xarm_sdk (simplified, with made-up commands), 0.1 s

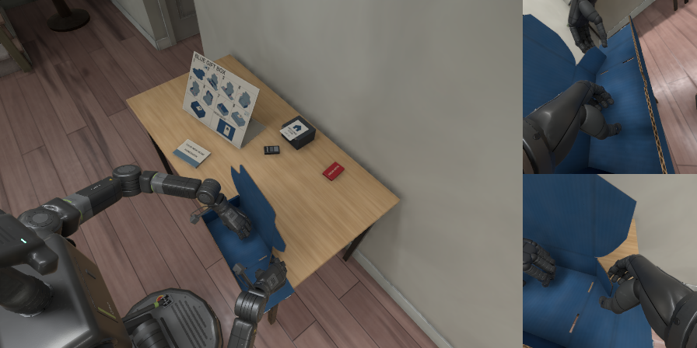R 503 -151 60, 14 50 -86, 99 -15 7, 40, tips 15 20 125, 21 75 125, 4 74 125, -12 75 122, -28 77 109. L 501 37 18, 6 1 -100, -26 97 -1, 41, tips 15 -18 125, 21 -74 125, 4 -74 125, -13 -74 122, -28 -76 110. Base. Camera 310 -396 1091, 33 45 -83, 79 -61 -1
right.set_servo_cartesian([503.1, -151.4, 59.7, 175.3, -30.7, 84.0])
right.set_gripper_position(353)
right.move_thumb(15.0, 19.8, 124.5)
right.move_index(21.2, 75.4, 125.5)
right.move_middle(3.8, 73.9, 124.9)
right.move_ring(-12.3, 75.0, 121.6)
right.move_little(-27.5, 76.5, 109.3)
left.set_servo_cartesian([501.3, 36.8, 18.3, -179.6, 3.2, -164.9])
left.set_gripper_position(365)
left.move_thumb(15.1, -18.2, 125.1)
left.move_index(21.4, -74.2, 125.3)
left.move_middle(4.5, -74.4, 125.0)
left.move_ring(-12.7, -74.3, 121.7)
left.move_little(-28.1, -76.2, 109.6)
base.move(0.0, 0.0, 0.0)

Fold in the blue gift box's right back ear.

right.set_servo_cartesian([487.0, -114.1, 58.5, 169.1, -26.9, 84.0])
right.set_gripper_position(349)
right.move_thumb(15.7, 20.1, 124.5)
right.move_index(21.4, 73.9, 125.3)
right.move_middle(3.8, 74.8, 125.3)
right.move_ring(-12.3, 74.9, 121.6)
right.move_little(-27.5, 76.4, 109.3)
left.set_servo_cartesian([499.1, 38.3, 1.0, -178.5, 2.9, -165.1])
left.set_gripper_position(232)
left.move_thumb(14.3, -22.7, 124.9)
left.move_index(21.5, -75.0, 125.1)
left.move_middle(4.5, -74.6, 125.1)
left.move_ring(-12.6, -74.0, 121.7)
left.move_little(-28.0, -76.4, 109.6)
base.move(0.0, 0.1, 0.0)
